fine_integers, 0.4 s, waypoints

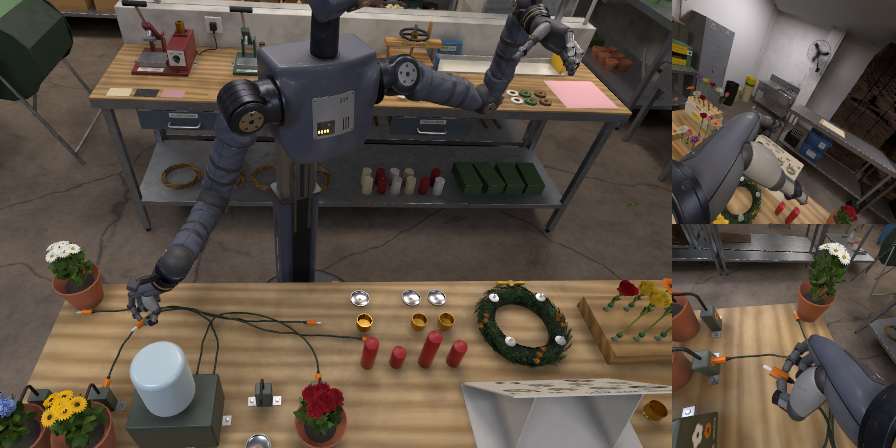R 268 -594 130, 37 -25 -89, -83 -52 -20, 4, tips 19 33 107, 18 58 109, 7 46 61, -11 43 55, -22 42 50. L 387 382 706, 48 -78 -40, -88 -44 -20, 96, tips 15 12 123, 21 -106 124, 4 -106 125, -13 -107 122, -28 -104 102. Base. Camera 993 -514 1114, -60 38 -71, 48 88 7
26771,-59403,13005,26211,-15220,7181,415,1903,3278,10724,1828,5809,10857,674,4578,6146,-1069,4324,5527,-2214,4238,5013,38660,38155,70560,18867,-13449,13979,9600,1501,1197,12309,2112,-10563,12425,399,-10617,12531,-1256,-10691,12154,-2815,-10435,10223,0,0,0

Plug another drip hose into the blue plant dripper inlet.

23040,-68602,14183,28452,-12311,7448,52,2100,5480,9325,2319,3810,9353,674,4477,6246,-1097,4339,5533,-2216,4138,5114,38683,38120,70545,18877,-13449,13975,9600,1500,1195,12310,2112,-10563,12425,399,-10616,12531,-1257,-10691,12154,-2816,-10435,10223,5,0,4
